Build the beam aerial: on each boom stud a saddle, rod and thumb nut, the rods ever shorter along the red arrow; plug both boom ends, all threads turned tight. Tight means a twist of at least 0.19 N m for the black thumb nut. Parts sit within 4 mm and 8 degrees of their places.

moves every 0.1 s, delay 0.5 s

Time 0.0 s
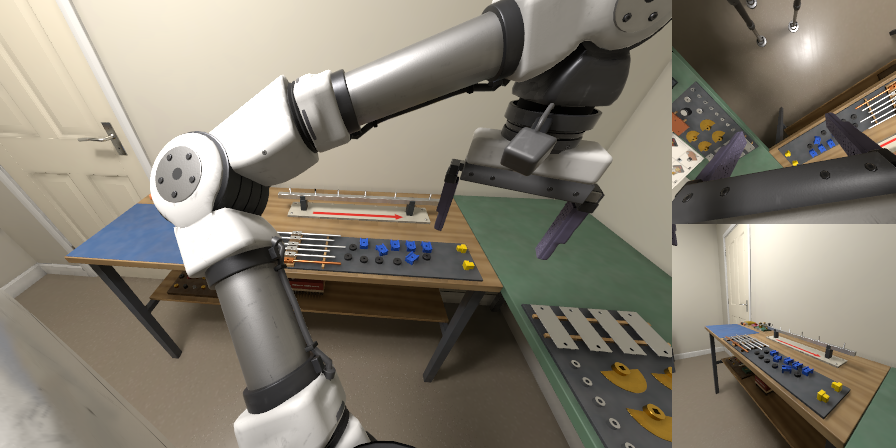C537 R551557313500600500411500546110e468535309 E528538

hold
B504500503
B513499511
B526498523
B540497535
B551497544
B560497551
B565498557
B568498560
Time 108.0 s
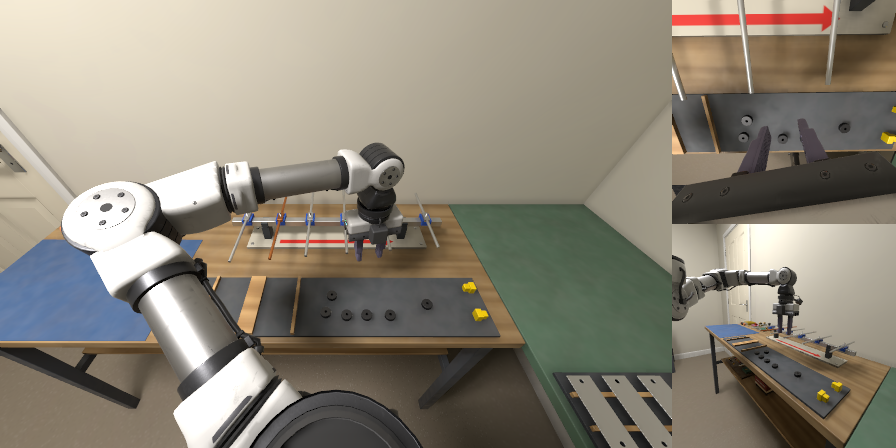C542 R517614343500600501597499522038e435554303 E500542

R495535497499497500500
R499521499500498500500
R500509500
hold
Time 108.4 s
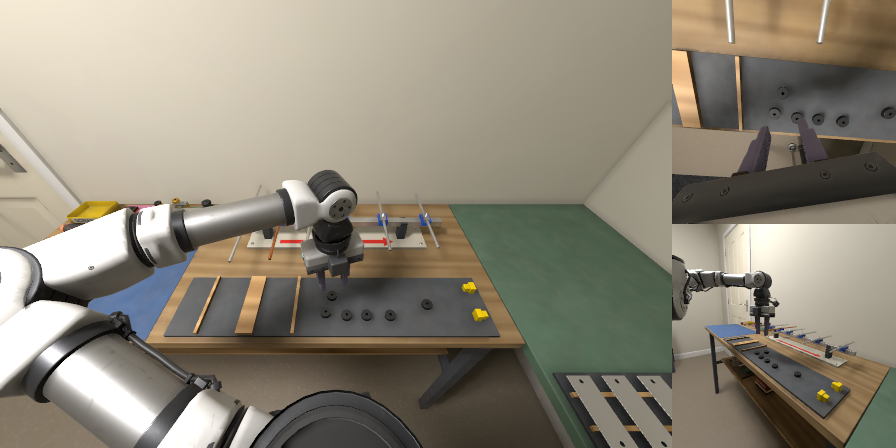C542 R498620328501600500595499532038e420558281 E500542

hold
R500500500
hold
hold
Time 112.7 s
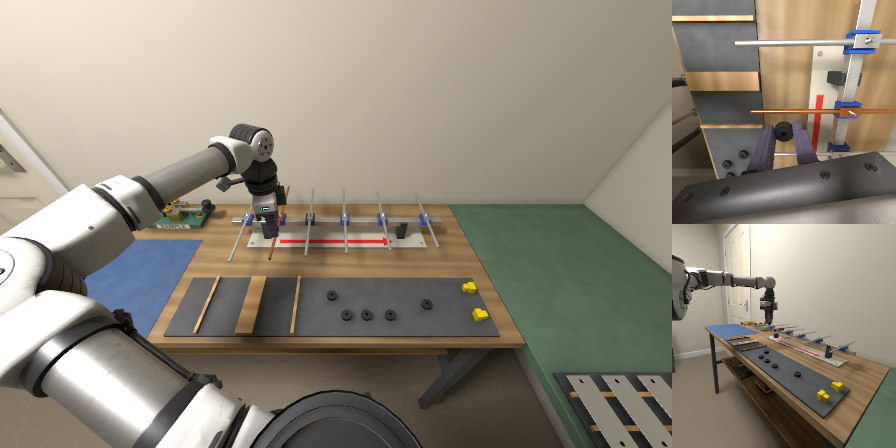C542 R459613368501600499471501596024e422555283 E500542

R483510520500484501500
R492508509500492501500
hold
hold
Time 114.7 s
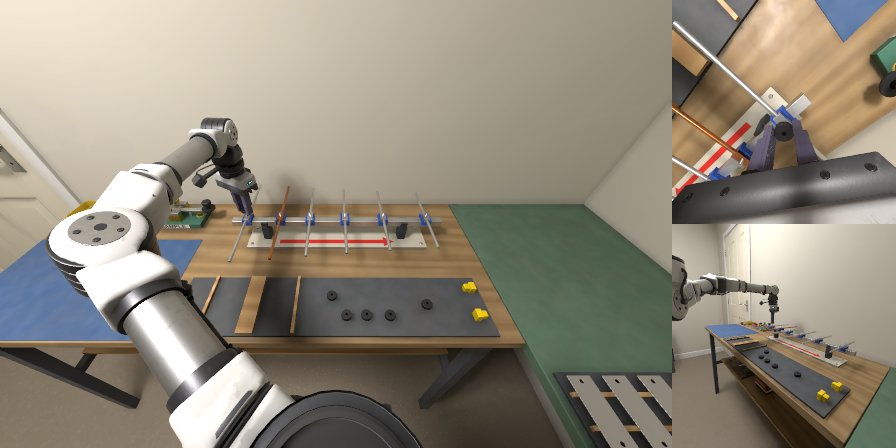C542 R434619392500600500415500552024e432561302 E500542

R499500500500524500500
R499500501501547500500
R499500501501560500500
R499500501501561500500
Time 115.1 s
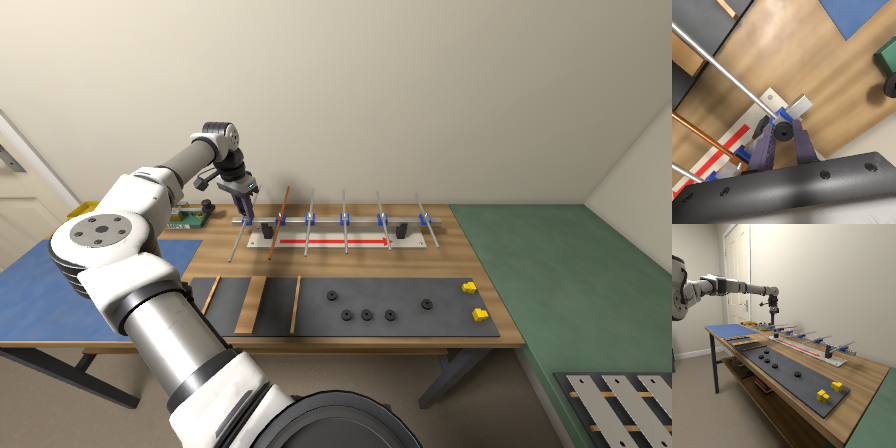C542 R434621392500600500415500552024e431561302 E500542

R499500501501562500500
R500500501502561500500
R500500501502561500500
R500500501502561500500
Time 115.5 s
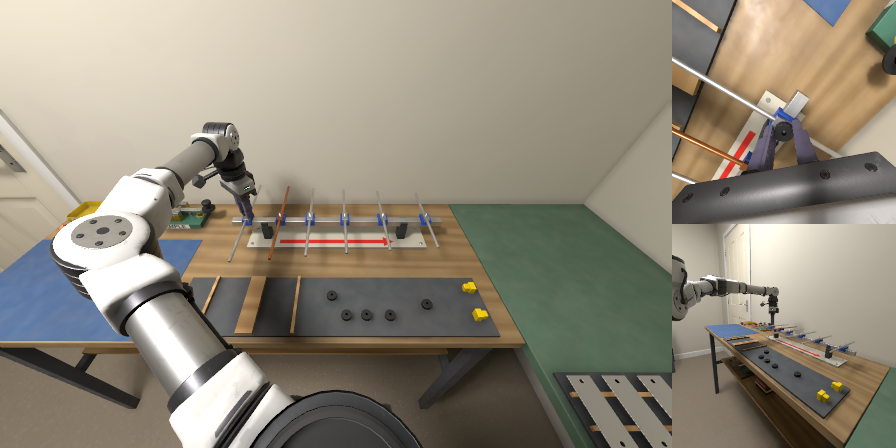C542 R434621392500600500435500576024e431562302 E500542

R500500501502562500500
R500500501502562500500
R500500501502561499500
R500500501501561499500
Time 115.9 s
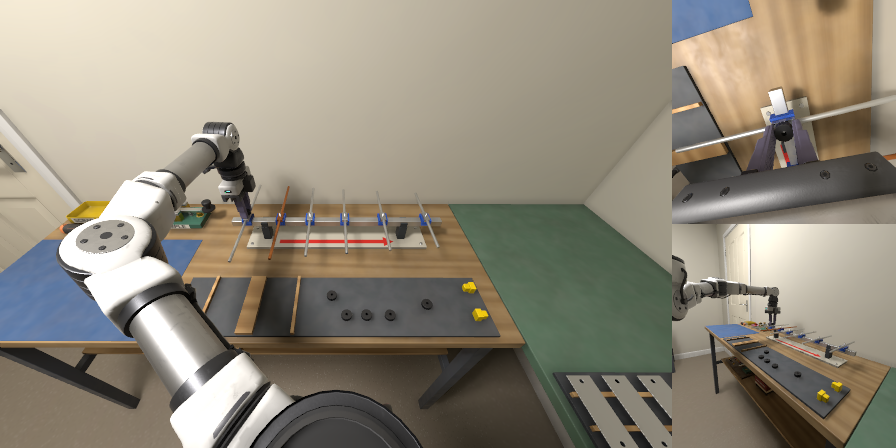C542 R434621392500600499514501599024e431565302 E500542

R500500501501562499500
R500500501501562499500
R500500501501561499500
R500500501501561499500
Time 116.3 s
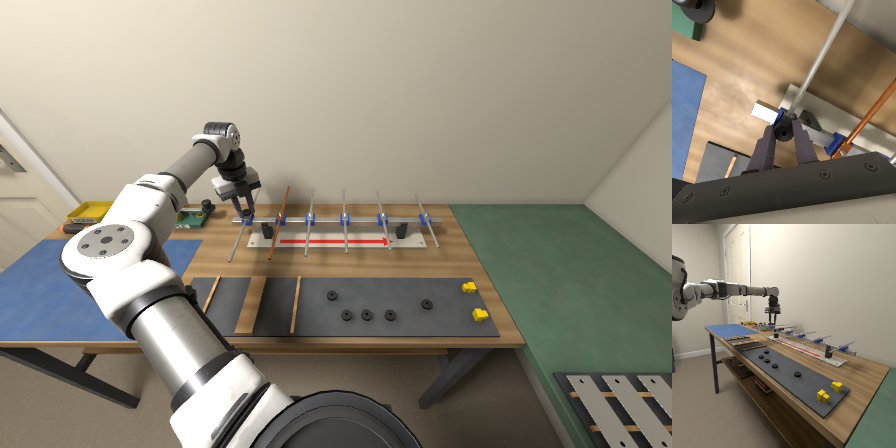C542 R434621392499600499589501545024e430567302 E500542

R500500500501561499500
R500500500501561500500
R500500500501562500500
R500500500501562500500
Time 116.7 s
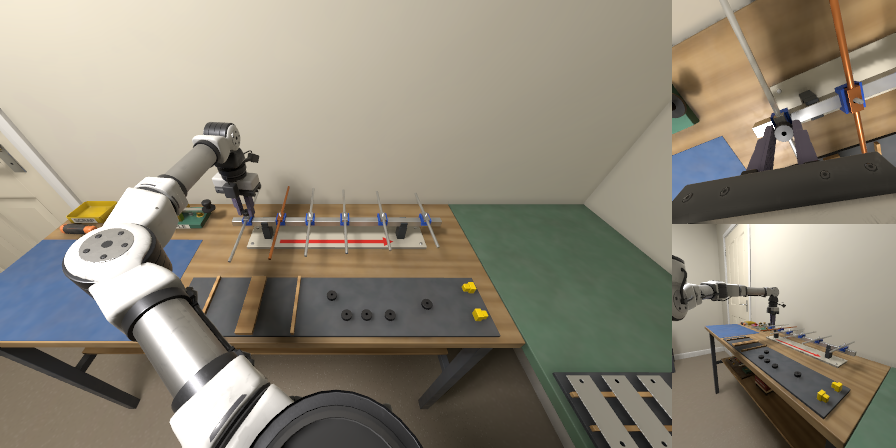C542 R434621393499600499596500472024e430568303 E500542

R500500500502561500500
R500500500502561500500
R500500500502561500500
R499500500502562500500
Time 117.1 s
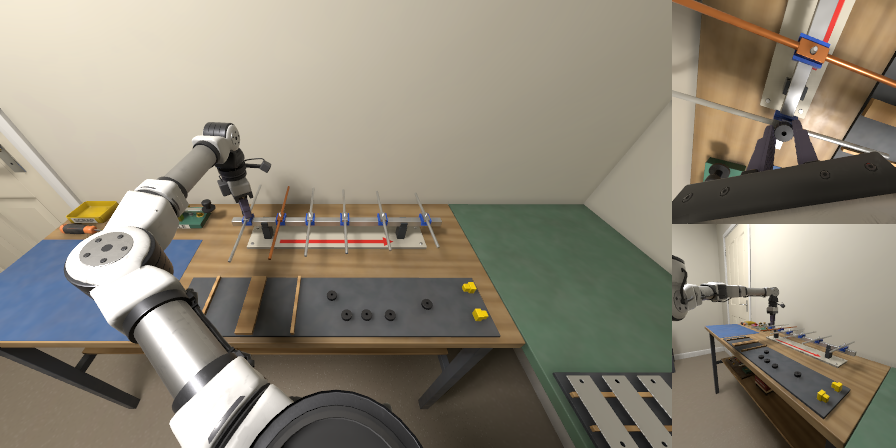C542 R434621392500600499543500410024e430569302 E500542

R499500500502562500500
R499500500501558500510
R499500500500537500509
R500500500500515500500
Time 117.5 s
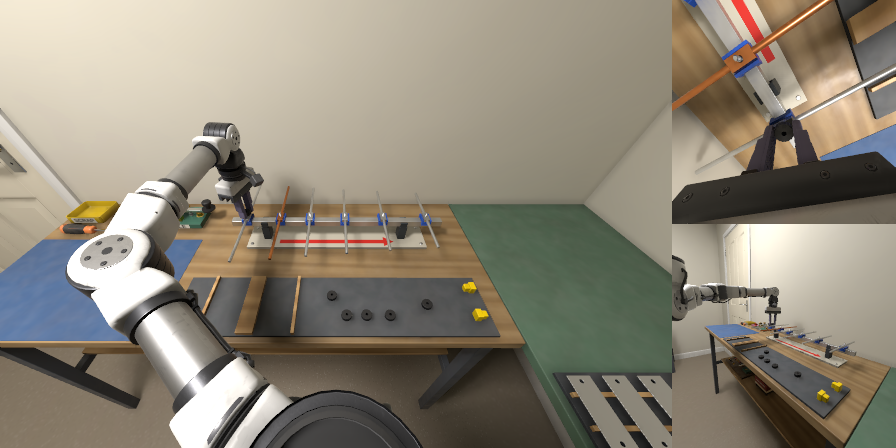C542 R434621392500600500450499413024e430571302 E500542

hold
hold
hold
R500500500500496500500
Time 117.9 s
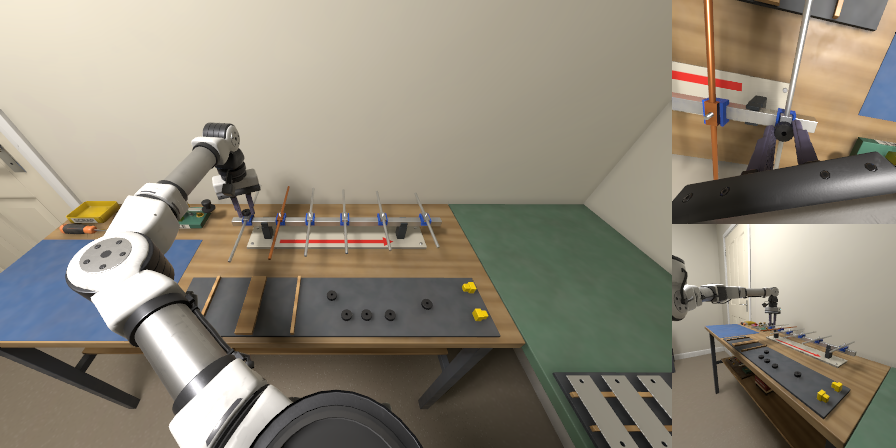C542 R434621392500600500405500469024e429572302 E500542

R500500500500476499500
R500499501500453499500
R499499501499440500500
R500500500499437500500
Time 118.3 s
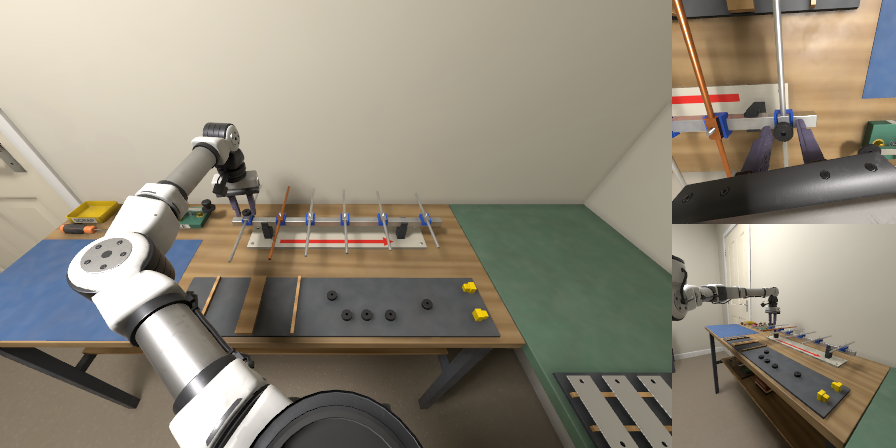C542 R434621392500600500402500482033e429572302 E500542

R500500500499437499500
R500500500500437499500
R500499500499437500500
R501500500499437500500
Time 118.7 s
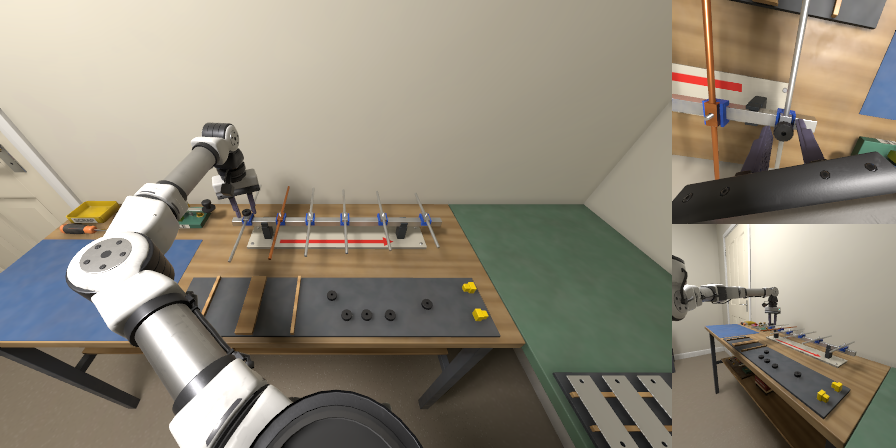C542 R434621393500600500418500443033e430571302 E500542

R501500500499437500500e500501499
R500501500500436500500
R500500500500436499500
R500500500500437500500
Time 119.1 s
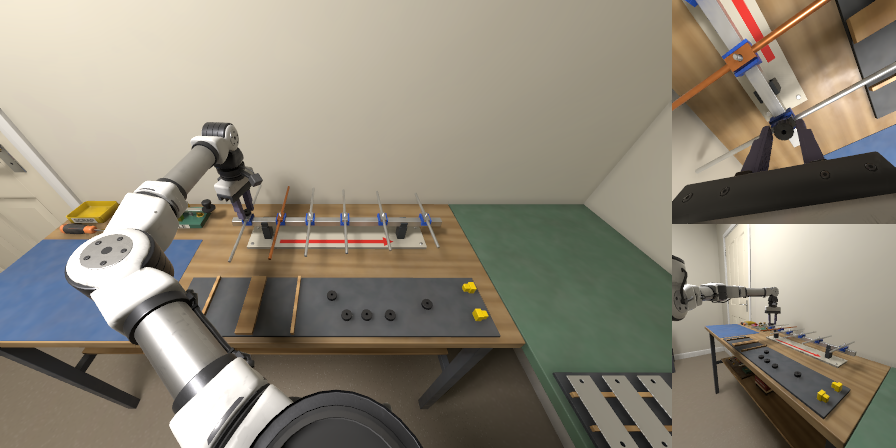C542 R434621393500600500480500402033e430570302 E500542

R500500500499437500500
R500500500499437499500
R500500500500437499500
R500500500499437500500
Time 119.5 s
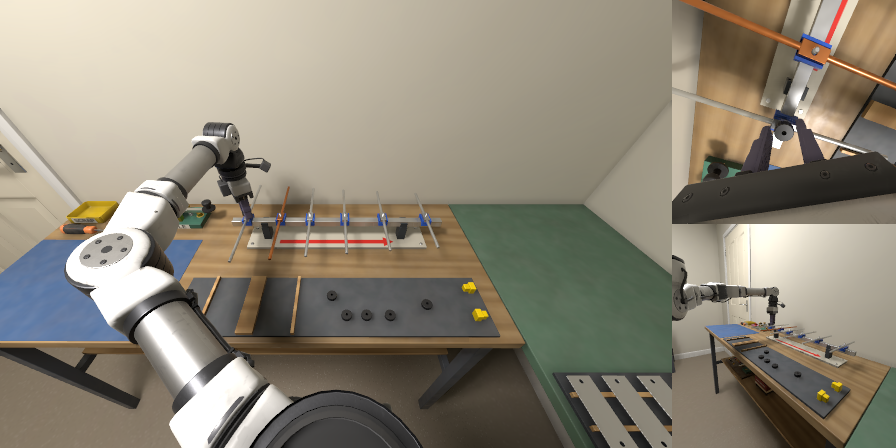C542 R434621392500600500563500422033e430570302 E500542

R500500500499437500500
R500499501499436500500
R500500500500436500500
R500500500500437500500
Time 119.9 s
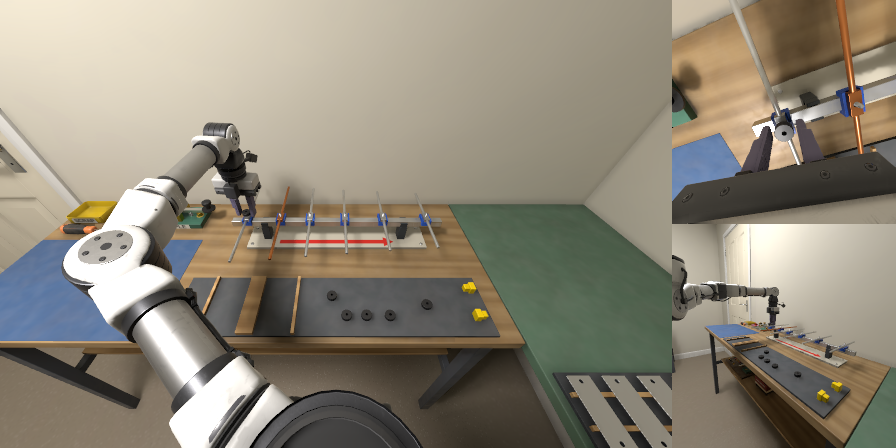C542 R434621393500600500599500510033e430568302 E500542

R500500500499437500500
R500500500499437499500
R501500500499437499500
R500500500500441500483
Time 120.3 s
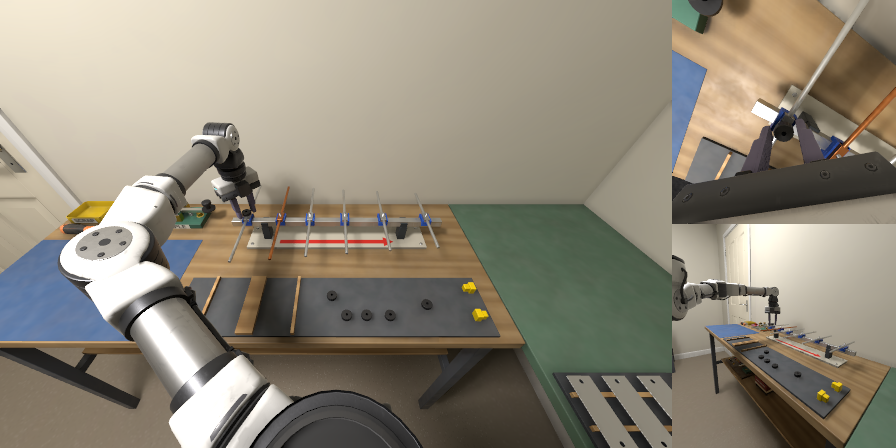C542 R434621393500600500555500584033e431566302 E500542

R500500500500461500500
R500500500500484500500
hold
hold
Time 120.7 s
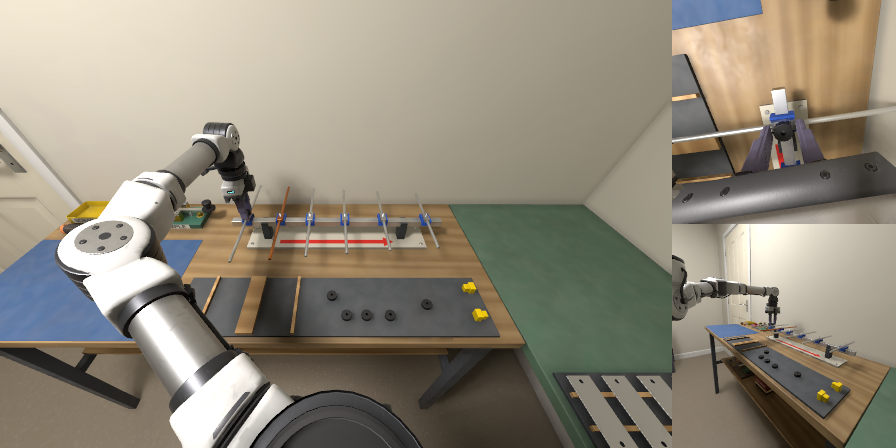C542 R434621393500600500471500596033e431564302 E500542

hold
hold
hold
R499500500500524500500
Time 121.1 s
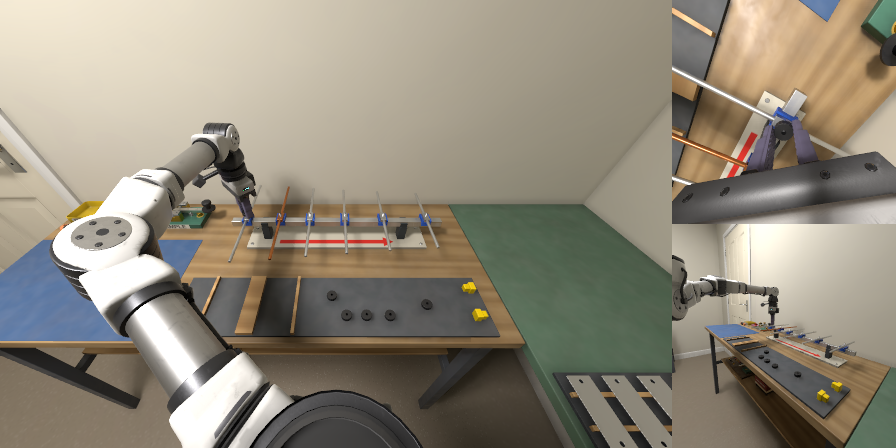C542 R434621393500600500432500573025e431562302 E500542

R499500500500549500500
R499500500500562500500
R499500500501563501500
R499500500501563501500
R499500501501564500500
R499500501501564500500
R499500501502563500500
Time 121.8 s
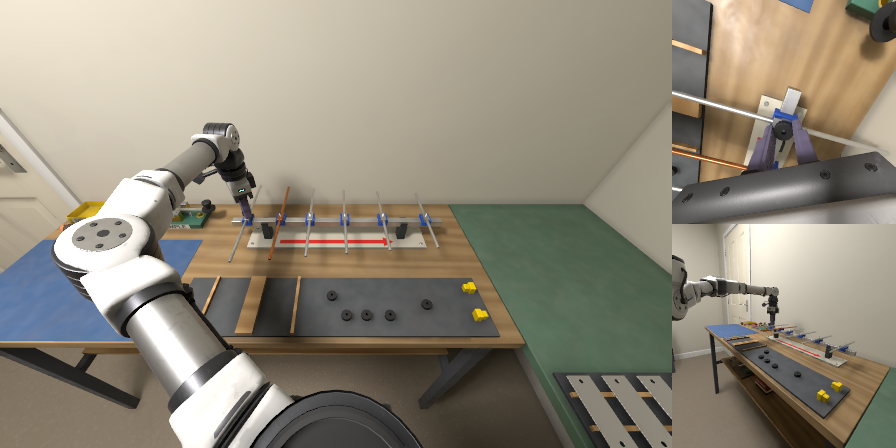C542 R434621392500600500468500595024e431564302 E500542

R499500501502563500500
R499500501502564500500
R499500501502564500500
R499500501502564500500
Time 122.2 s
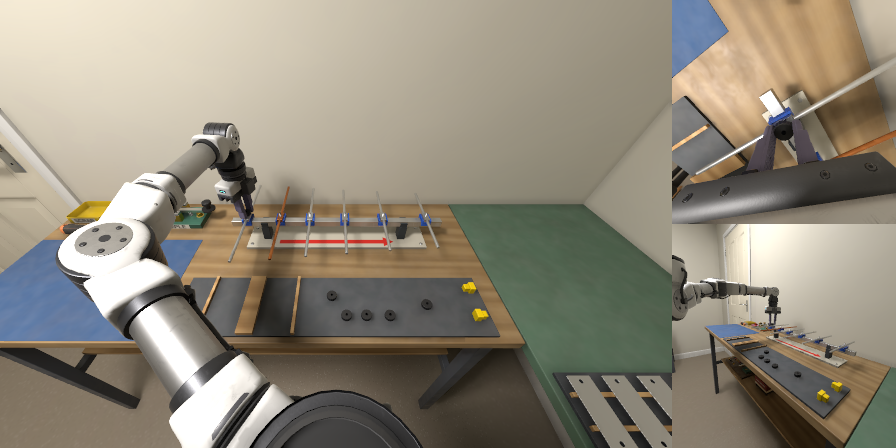C542 R434621392500600499543501590024e431566302 E500542

R499500501501563500500
R500500501501563500500
R500500501501564500500
R500500501501564500500
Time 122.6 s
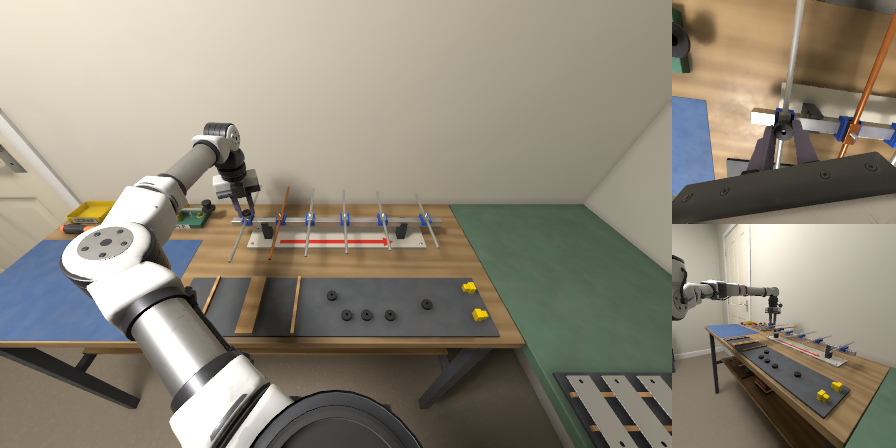C542 R434621392500600499597501525024e430567302 E500542

R500500501501563500500
R500500501501563500500
R500500501501564500500
R500500501501564499500
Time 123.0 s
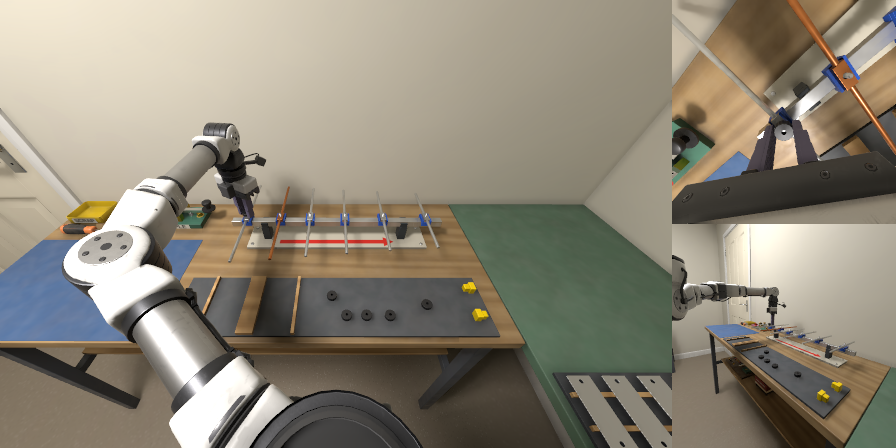C542 R434621392500600499581500441024e430569302 E500542

R500500500501563499500
R500500500502563499500
R500500500502563500500
R500500500502559500510
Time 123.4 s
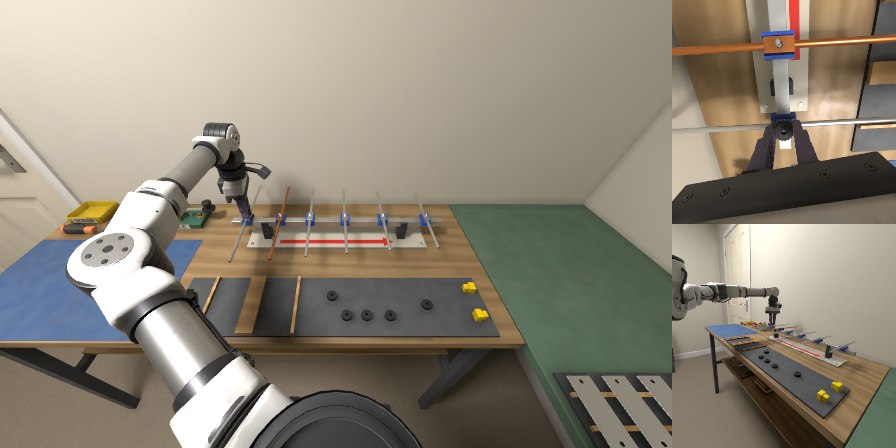C542 R434621392499600499506499400024e430570303 E500542

R500500500501539500509
hold
R500500500500503500500
hold
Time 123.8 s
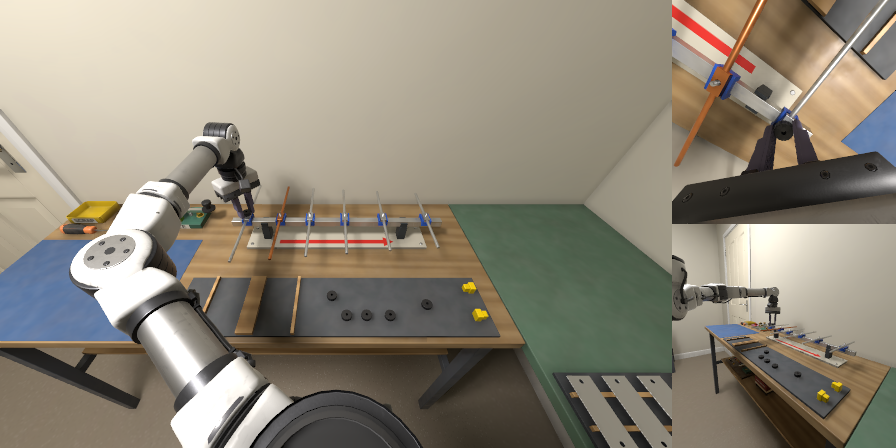C542 R434621392500600499427499432024e430571303 E500542

R500500500
R500500500500496499500
R500500500500476499500
R500500500500453500500
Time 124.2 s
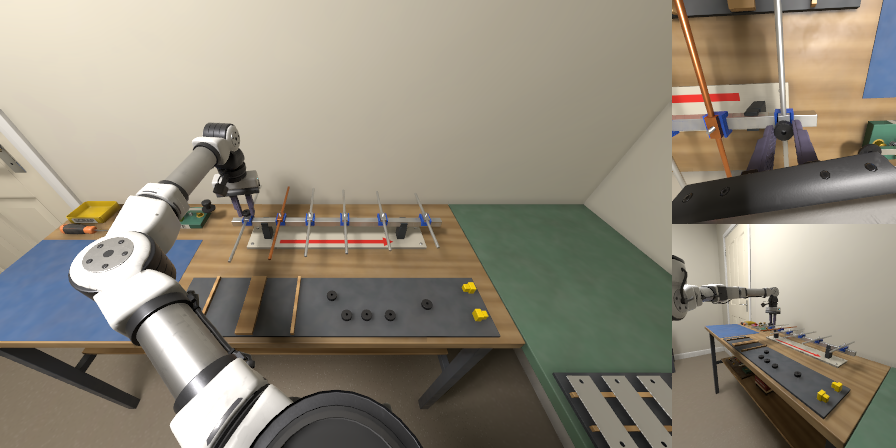C542 R434622393500600500402500482033e430572303 E500542

R500500500499440500500
R500500500499437500500
R500500500499436499500
R500499500500436500500
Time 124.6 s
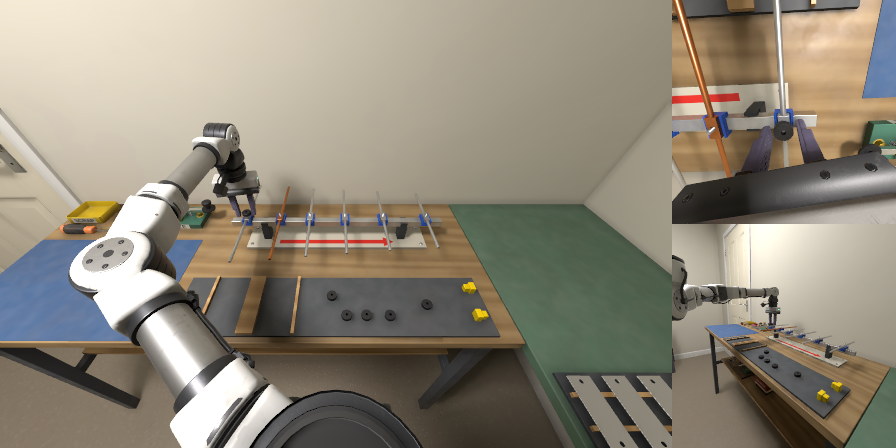C542 R434621393500600500402500481033e430572303 E500542

R500499500500437500500e499500499
R500500500499437500500
R500501500499437499500
R500500500500437500500
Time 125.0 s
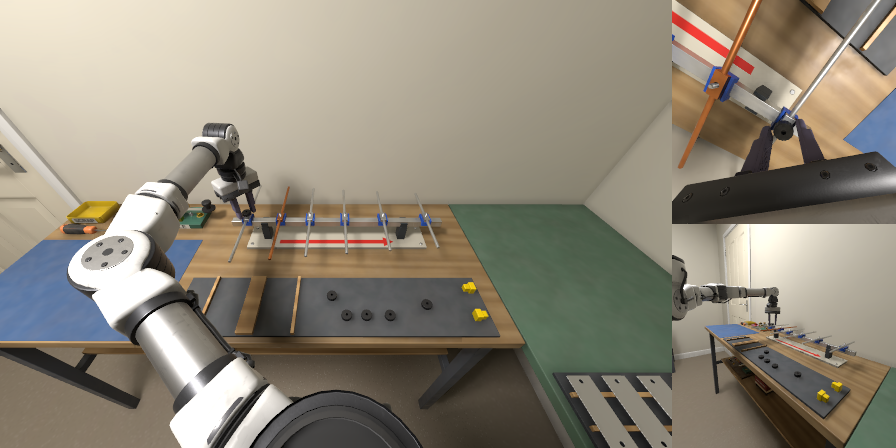C542 R434622393500600500440500420033e430571303 E500542

R500500500500437500500
R500500500499437500500
R500500500499436499500
R500500500500436499500
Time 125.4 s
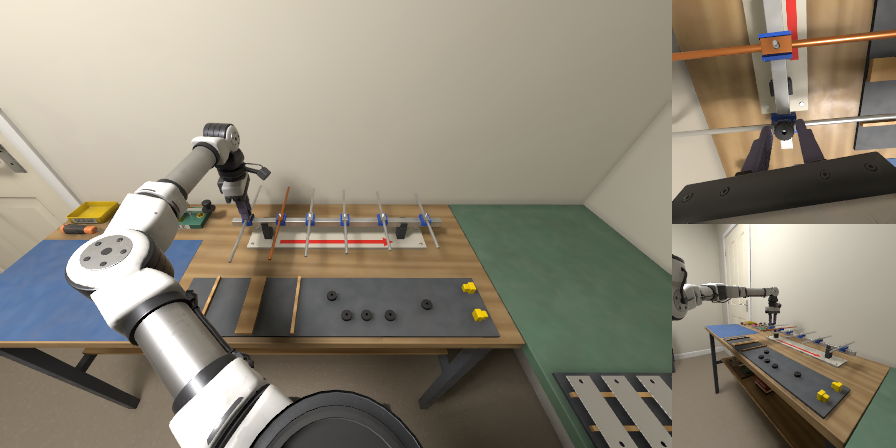C542 R434622393500600500535500406033e430570303 E500542

R500500500500437500500
R500500500499437500500
R501500500499437500500
R500500500499437500500
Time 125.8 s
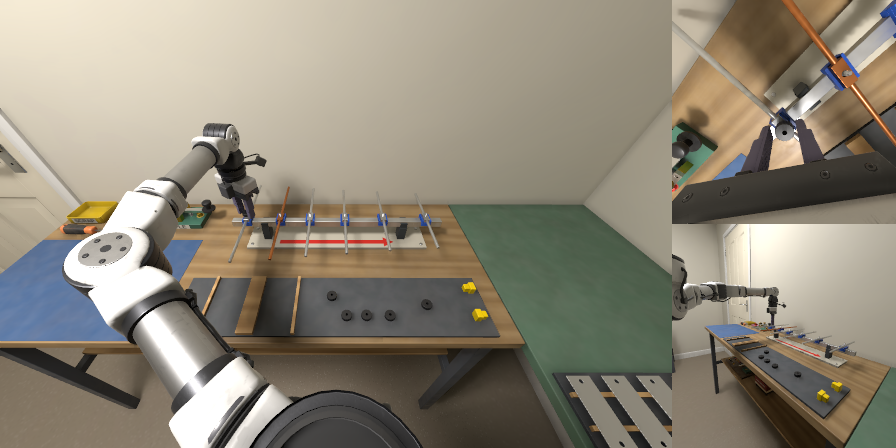C542 R434622393500600500590500457033e430569302 E500542

R500500500500437500500
R500500500500437499500
R500500500500437499500
R500500500499436500500e501499500
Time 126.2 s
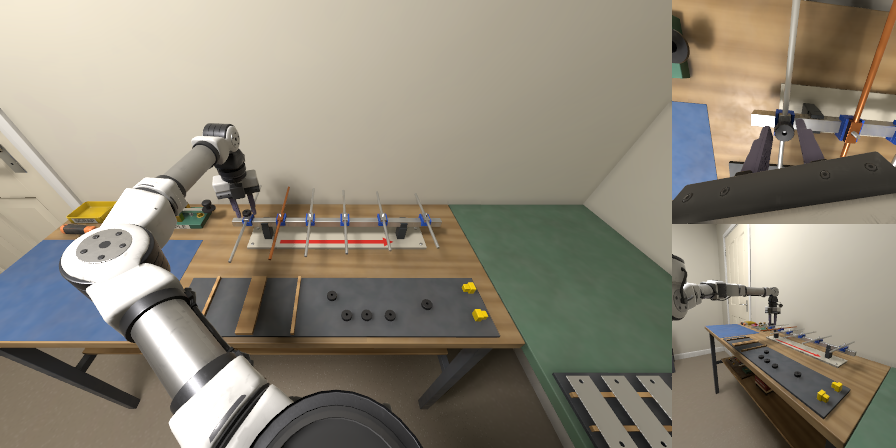C542 R434622393500600500585500552033e430567302 E500542

R500499500499436500500
R500500500499441500483
R500500500500461499500
hold
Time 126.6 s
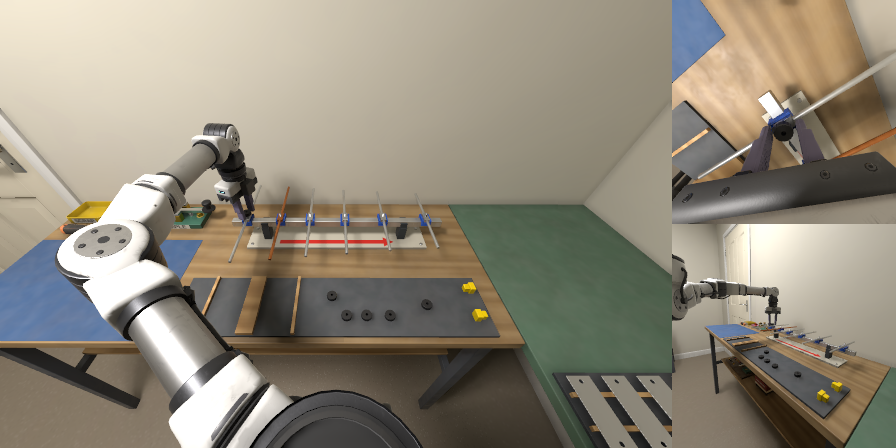C542 R434622393500600500525500597033e430565302 E500542

R500500500500497500500
hold
hold
hold
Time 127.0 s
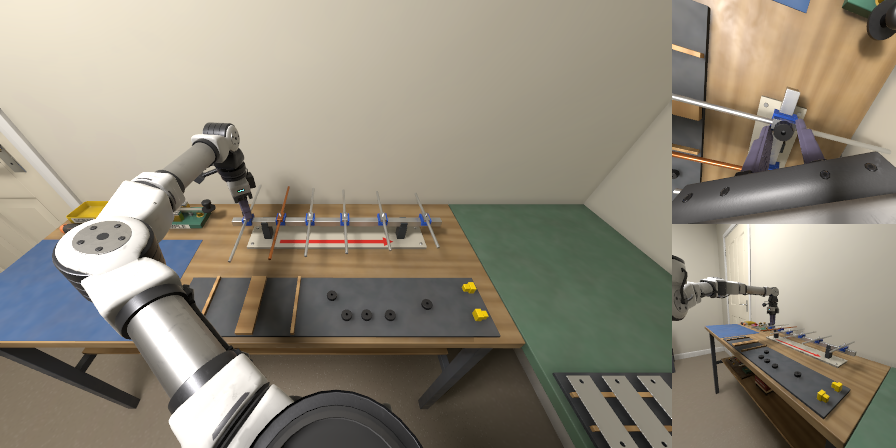C542 R434621392500600500443500582033e431564302 E500542

hold
R500499501500525500500
R500499501501549501500
R500499501501562501500
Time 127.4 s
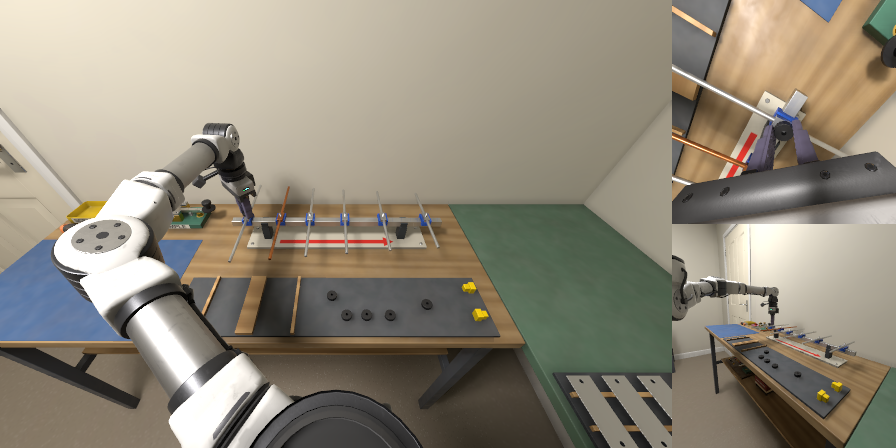C542 R434621392500600500431500573024e431564302 E500542

R500499500501564501500
R499499501501564500500
R499499501502563500500
R499499501502563500500
R500499501502563500500
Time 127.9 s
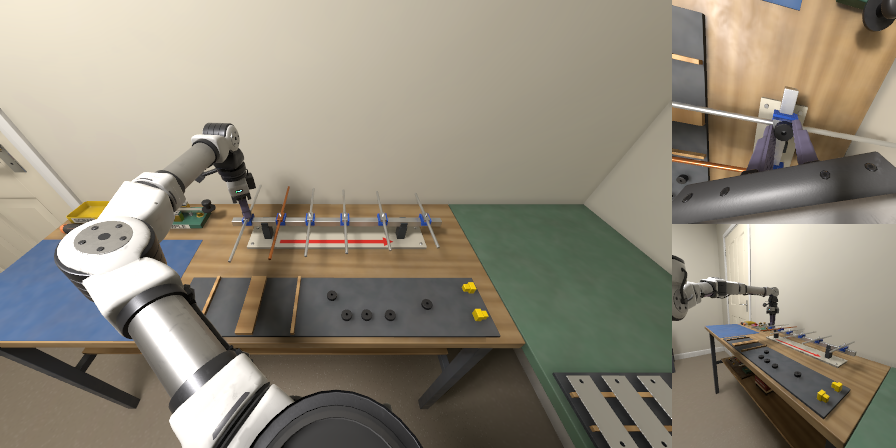C542 R434621392500600499467501595024e431565302 E500542

R500499501502563500500
R500499501502564500500
R499499501502564499500
R499499501502563499500
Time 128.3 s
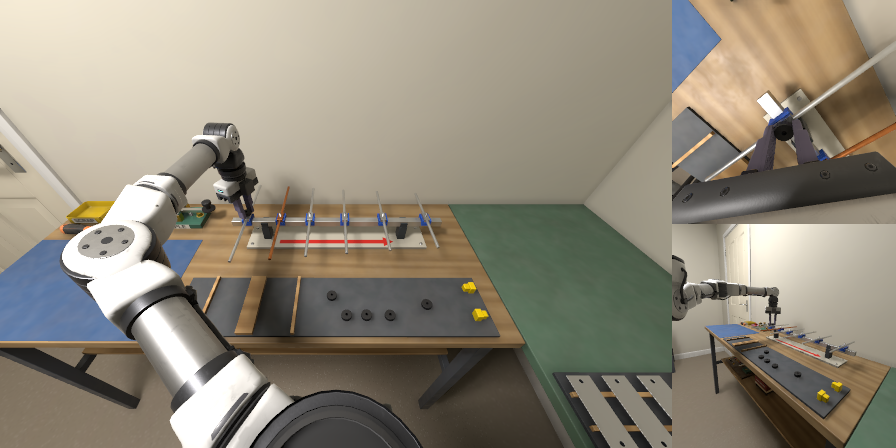C542 R434622392500600499552501585024e431566303 E500542

R499499501502563499500
R500499501501563500500
R500499501501563500500
R500499501501563500500
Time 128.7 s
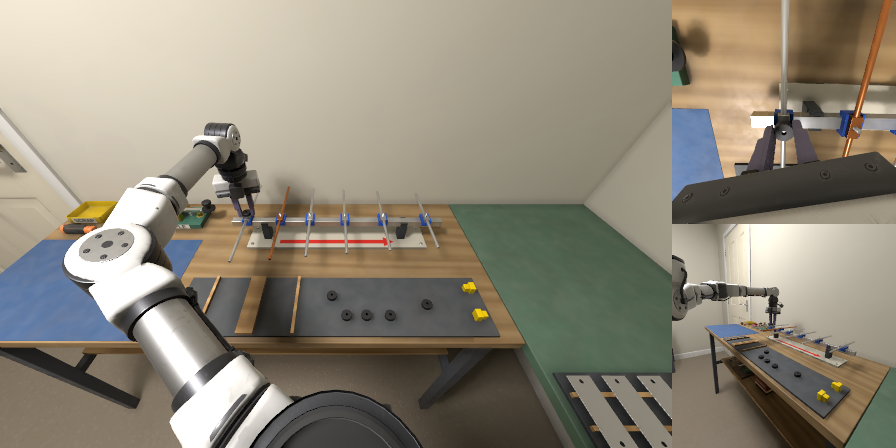C542 R434622392500600499600501502024e430568303 E500542

R499499501501564500500
R499499501501564500500
R499499501502563500500
R500499501502563500500
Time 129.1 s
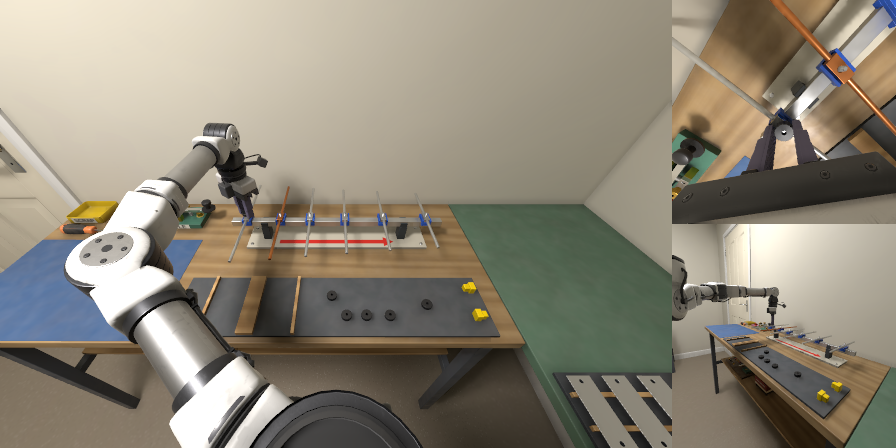C542 R434622392500600499574500432024e430569302 E500542

R500499500502563500500
R500499500501564500500
R499499500501564500500
R499499500501559500510
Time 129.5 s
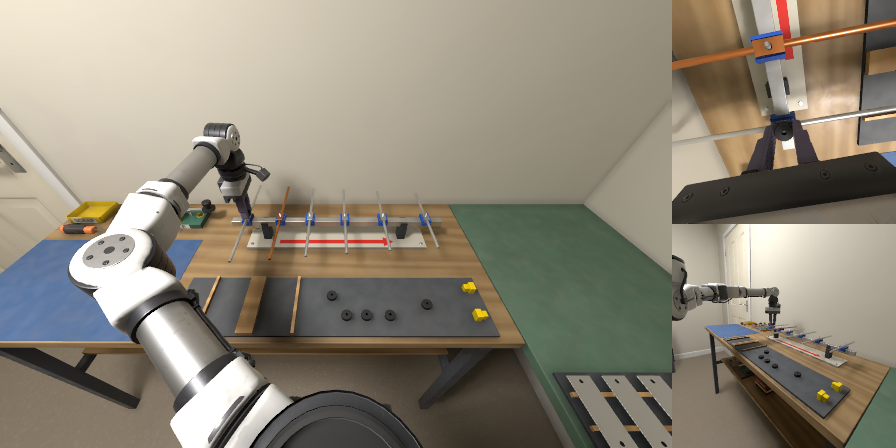C542 R434622392500600499494499400024e430571303 E500542

R499499500501538500509
R500499500501516499500
hold
hold
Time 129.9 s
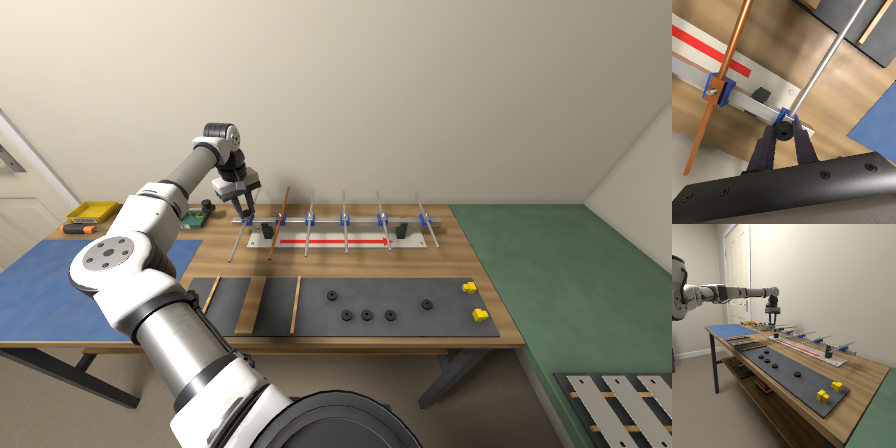C542 R434622392500600499419499441024e430572303 E500542

hold
R500501501500496500500
R500500500500476500500
R500500500500453500500
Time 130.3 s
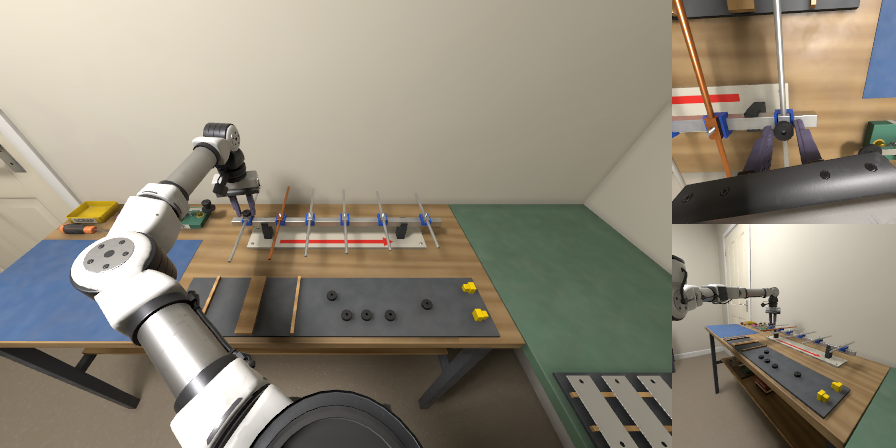C542 R434621392500600500402500482034e430572303 E500542

R500500500499440500500
R500500500499437500500
R500500500499436500500
R500500500500436499500
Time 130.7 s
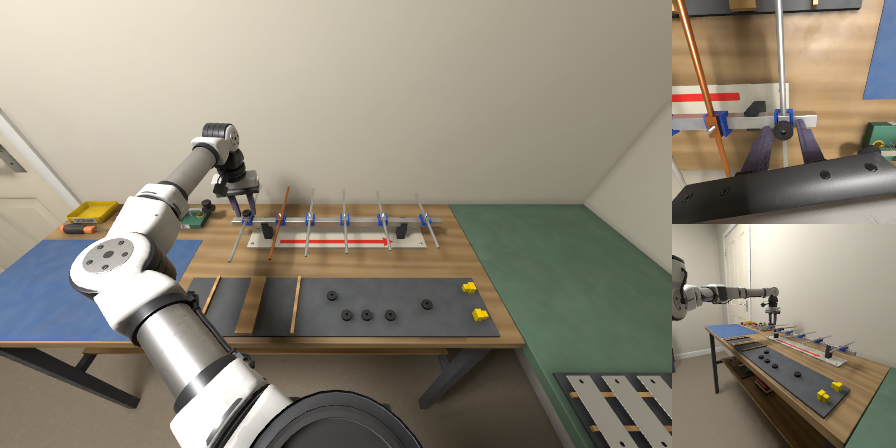C542 R434622393500600500404500471033e430572303 E500542

R500500500500437499500
R500500500499437500500
R500500500499437500500
R500500500499437500500
